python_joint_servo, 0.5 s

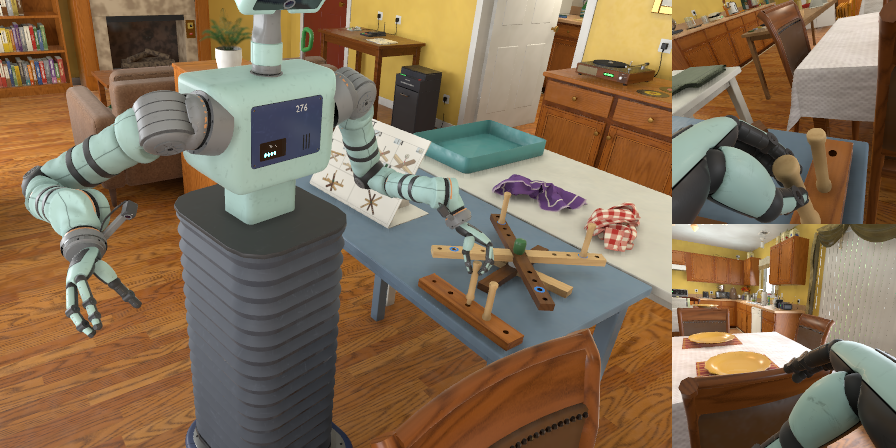R joints -47 37 41 144 47 -48 88, 271 -473 1112, 71 23 -66, 52 -81 28, 81, tips 13 -10 103, 18 89 104, 3 90 105. L joints -13 29 2 123 40 -70 77, 385 326 923, 30 -42 -86, -81 -59 0, 9, tips 13 -29 104, 20 -51 105, 5 -51 105. Torso joints 357. Base. Camera 932 -690 1606, -63 62 -47, 68 73 5
right.servo_j([-0.821, 0.639, 0.723, 2.508, 0.822, -0.829, 1.533])
right.gripper.move(0.081)
right.move_thumb(0.013, -0.010, 0.103)
right.move_index(0.018, 0.089, 0.104)
right.move_middle(0.003, 0.090, 0.105)
left.servo_j([-0.231, 0.501, 0.044, 2.138, 0.693, -1.219, 1.347])
left.gripper.move(0.009)
left.move_thumb(0.013, -0.029, 0.104)
left.move_index(0.020, -0.051, 0.105)
left.move_middle(0.005, -0.051, 0.105)
torso.move(0.357)
base.move(0.000, 0.000, 0.000)

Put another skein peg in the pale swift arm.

right.servo_j([-0.821, 0.638, 0.722, 2.507, 0.821, -0.827, 1.531])
left.servo_j([-0.295, 0.718, 0.253, 2.140, 1.015, -1.214, 1.281])
left.gripper.move(0.000)
left.move_thumb(0.014, -0.042, 0.100)
left.move_index(0.019, -0.044, 0.103)
left.move_middle(0.005, -0.046, 0.102)
